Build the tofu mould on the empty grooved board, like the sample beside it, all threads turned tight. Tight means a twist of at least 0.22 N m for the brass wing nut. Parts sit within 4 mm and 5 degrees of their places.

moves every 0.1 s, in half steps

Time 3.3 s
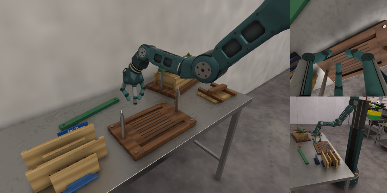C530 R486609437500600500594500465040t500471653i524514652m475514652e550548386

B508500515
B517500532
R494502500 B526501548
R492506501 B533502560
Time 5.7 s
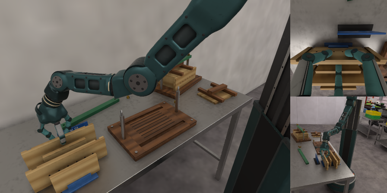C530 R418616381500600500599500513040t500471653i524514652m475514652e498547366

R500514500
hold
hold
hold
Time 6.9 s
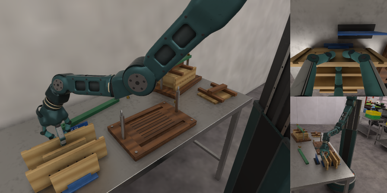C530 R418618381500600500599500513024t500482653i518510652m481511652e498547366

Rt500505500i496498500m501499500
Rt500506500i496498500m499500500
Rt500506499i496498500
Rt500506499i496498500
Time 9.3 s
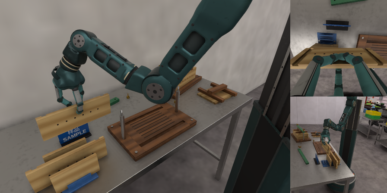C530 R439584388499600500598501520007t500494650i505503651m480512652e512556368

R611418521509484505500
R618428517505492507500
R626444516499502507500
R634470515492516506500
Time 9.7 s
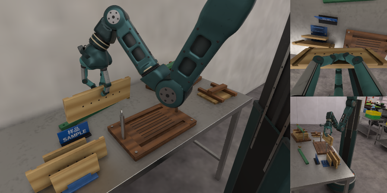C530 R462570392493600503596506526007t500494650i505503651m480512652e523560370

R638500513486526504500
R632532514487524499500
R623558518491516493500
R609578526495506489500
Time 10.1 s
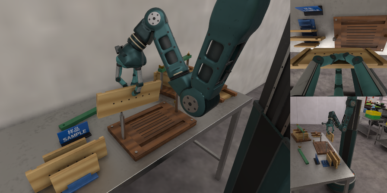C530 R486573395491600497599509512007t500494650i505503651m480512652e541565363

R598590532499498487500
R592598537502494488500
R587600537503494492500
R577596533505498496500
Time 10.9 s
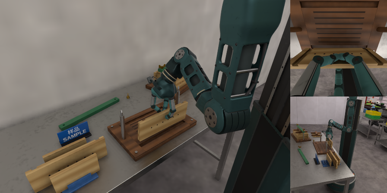C530 R518607406500600500599500513007t500494650i505503651m480512652e552566346

R501510502
hold
hold
hold
hold
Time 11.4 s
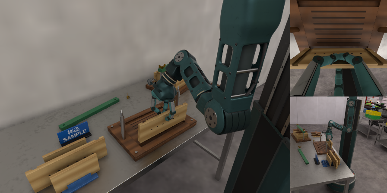C530 R518610406500600500599500513007t500494650i505503651m480512652e552566346

R499506503498498496500
R497512503497498493500
R497516503495500493500
R498516501
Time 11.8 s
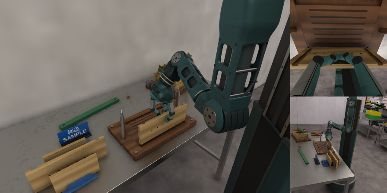C530 R517612407503600498599497514007t500494650i505503651m480512652e551566348

R500514500
R502512499
R502516499
R502518499
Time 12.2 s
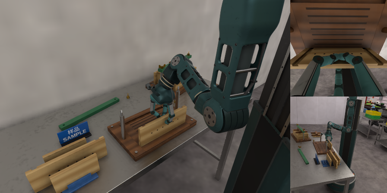C530 R518615407504600498599497513007t500494650i505503651m480512652e552566348

R499514498
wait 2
R500502500
Rt500524483i469482470m536479473
Rt500514490i479488481m528484482
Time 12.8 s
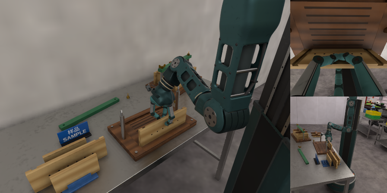C530 R518617407504600498599497513007t500494650i505503651m480512652e552566348

R500500500t500494499i501500496m511494495
Rt500480502i517510501m497502500
Rt500477503i520512502m495503500
Rt500478503i521512503
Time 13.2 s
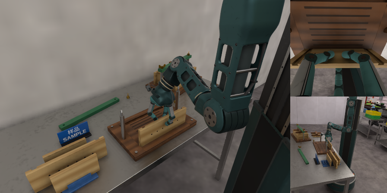C530 R518617407504600498599497513034t500474652i520512652m477513652e552566348

Rt500492501i511506502
Rt500499500i503501500
R500492500t500503500i498499500
R500474500
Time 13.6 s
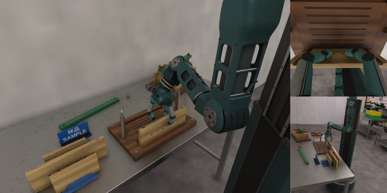C530 R518616407504600498599497513042t500471653i526515652m475515652e552566348

R496454495500496500500
R485440485500490500500m501500500
R468438466500478500500
R442452440498460501500
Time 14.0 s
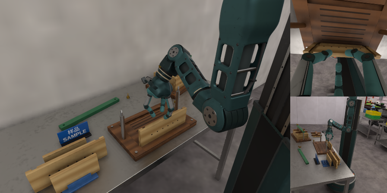C530 R514605403504600498598497521041t500471653i525514652m475514652e551566349

R424466417498446501500
R413474407500438504500
R410478406500436506500
R406484407499436509500
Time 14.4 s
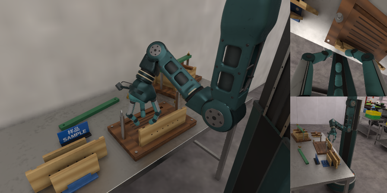C530 R495599383502600501578498563041t500471653i525514652m475514652e552566351

R401490414499440509500
R390500425497448508500
R382510437495456504500
R376518448494466502500
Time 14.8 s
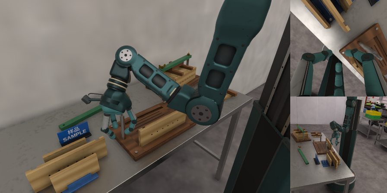C530 R473599368499600500551501586041t500471653i525514652m475514652e541566357

R373524456496474500500
R372528463497482497500
R378530467499488498500
R390528471500492500500
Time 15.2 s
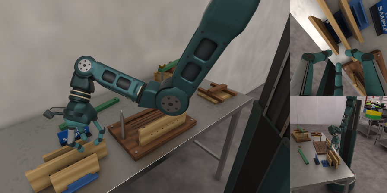C530 R448605361501600498540501592041t500471653i525514652m475514652e520560361

R409524475503494501500
R434518482503496503500
R459512489
R481506495
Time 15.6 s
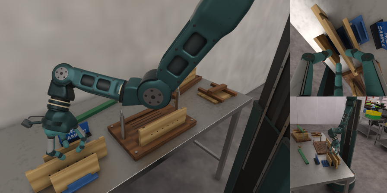C530 R436608357501600500538500593041t500471653i525514652m475514652e507554361

hold
hold
hold
hold
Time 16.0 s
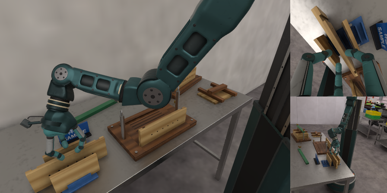C530 R436608357500600500538500593041t500471653i525514652m475514652e507554361

R499514503
R497526503
R499536503
R499536503
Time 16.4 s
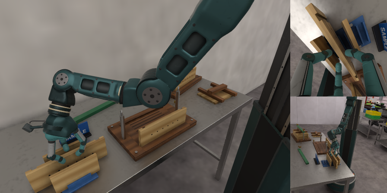C530 R435613358500600500538500592041t500471653i525514652m475514652e507554361

R501534502
R500526500
R499516498
hold
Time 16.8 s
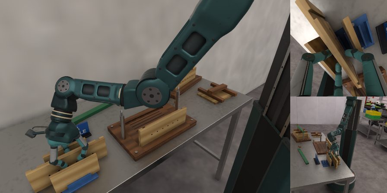C530 R435618358500600500538500592041t500471653i525514652m475514652e506554361

R500500500
hold
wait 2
Rt500505500i496497500m504498500
hold
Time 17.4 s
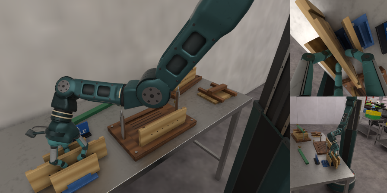C530 R435618358500600500538500592040t500471653i525514652m475514652e506554361

Rt500506500i496497500m504498500
Rt500505500i495497500m504498500
Rt500505500m504498500
Rt500505500i495497500m504498500
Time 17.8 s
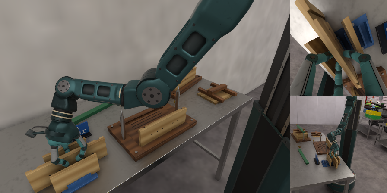C530 R435618358500600500538500592026t500479653i519511653m481511652e506554361

Rt500505500i495497500m504498500
Rt500500499i500500499m504498500
Ri500500499m504498500
Rt500499499m505497500
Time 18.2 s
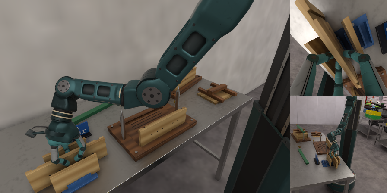C530 R435618358500600500538500592023t500481652i519511653m485509653e506554361

hold
Rt500499501m505497500
Rm506497499
Rm506497499
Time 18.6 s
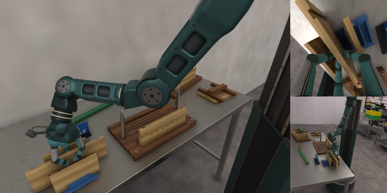C530 R435618358500600500538500592021t500480653i520511653m488507654e506554361

Rm506496499
Rt500506497i492495496m508495495
Rt500518491i477487487m522488484
Rt500527484i466480475m532481471
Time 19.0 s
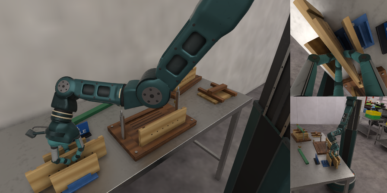C530 R435618358500600500538500592011t500490648i520511653m493504651e506554361

Rt500524485i463478471m533481469
Rt500517489
R500494500t500515490
R500490500
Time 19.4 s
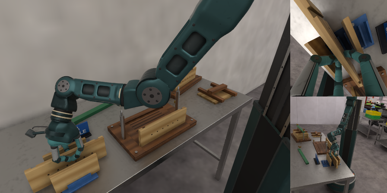C530 R435618358500600500538500593007t500494646i520511652m494503650e506554361

R500476500
R500460500
R503436507499502498500
R509414522493502494500
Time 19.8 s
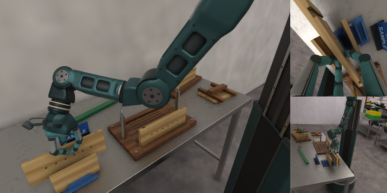C530 R436608359501600499539500592007t500494646i520511652m494503650e507554361

R513400547491500495500
R517398575494494502500
R515416591504482516500
R507446595518470533500
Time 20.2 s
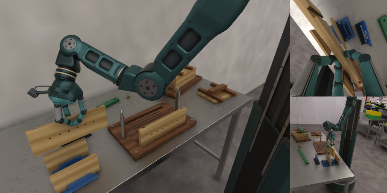C530 R438590374495600498531503595007t500494646i520511652m494503650e506552368

R500474587529462544500
R499488574537458545500
R497494564541456541500
R497498555542454537500
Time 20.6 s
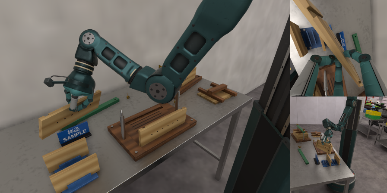C530 R437587389462591517503483599007t500494646i520511652m494503650e513556370

R499500550544452531500
R501500548544450527500
R503500542544450523500
R504498540546448515500
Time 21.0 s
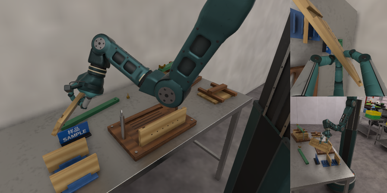C530 R437587399439575525476453585007t500494646i520512652m494503650e520559369

R507498536546448511500
R508498534544448507500
R509498531543448504500
R508496529541448500500
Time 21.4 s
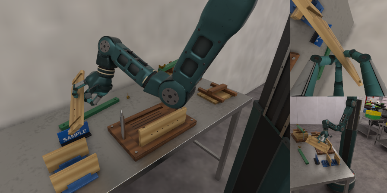C530 R438586406427565521453429552007t500494646i520512652m494503650e523560369

R510498528540448496500
R512498528539450494500
R515498526539450490500
R515498526538448486500
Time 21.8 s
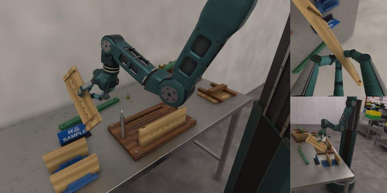C530 R440586412424564512437424511007t500494646i520512652m494503650e523560371

R517498525537448480500
R520500526536448478500
R524504525535448474500
R526504526533448471500
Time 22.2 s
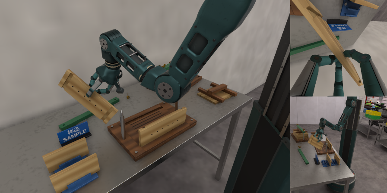C530 R445587417433575502429437468007t500494646i520512652m494503650e521558374

R532506525532450467500
R539510525529450462500
R546512526526450459500
R553514528524450455500
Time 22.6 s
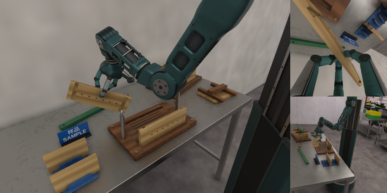C530 R454590422456590498434467433007t500494646i520512652m494503650e517556376

R568522532521452452500
R584528534516452450500
R603536539511458454500
R617542542506466463500
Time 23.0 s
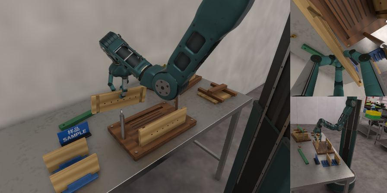C530 R473597430489599499452494412007t500494646i520512652m494503650e519557376

R619546541504476472500
R609544537504484483500
R583544526503490492500
R545544514
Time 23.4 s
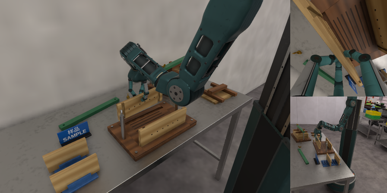C530 R493606437499600500462500408007t500494646i520512652m494503650e530561373

R514534503
R502516499
hold
hold
